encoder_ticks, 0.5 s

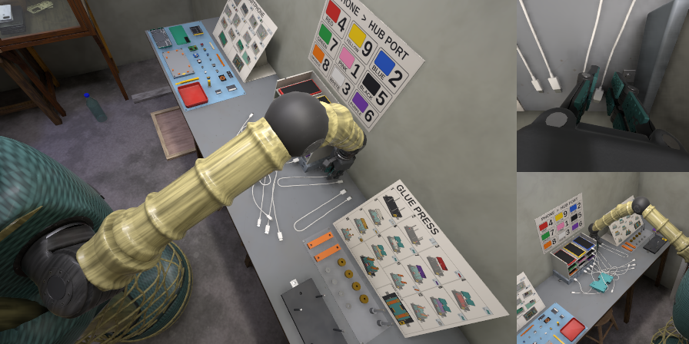R joints 124 20 -8 78 -9 -42 29, 841 -520 32, 3 -3 -100, 69 72 -1, 24. Torso joints 652. Base. Camera 191 -501 943, 44 21 -87, 59 -80 10
3463,2281,1961,2941,1941,1573,2383,24,652,0,0,2048

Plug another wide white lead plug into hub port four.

3454,2281,1963,2938,1942,1580,2382,24,653,0,0,2048
